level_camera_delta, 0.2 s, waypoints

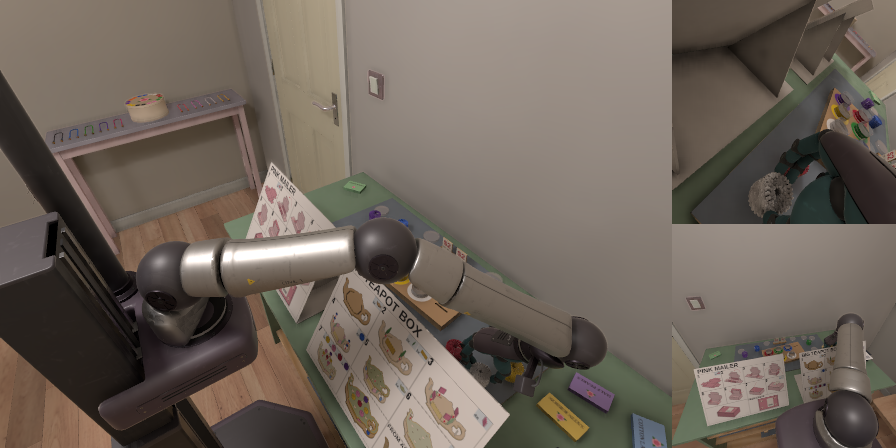R 262 735 398, 0 100 0, -68 0 73, 36, tips 15 21 124, 23 73 125, 6 72 125, -9 40 61, -20 40 55. Base. Camera 816, -4 62 78, 100 7 0

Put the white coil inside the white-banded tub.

R486462547500500500485t501508498i499495499m500497499r500500498l500500499 B500500500
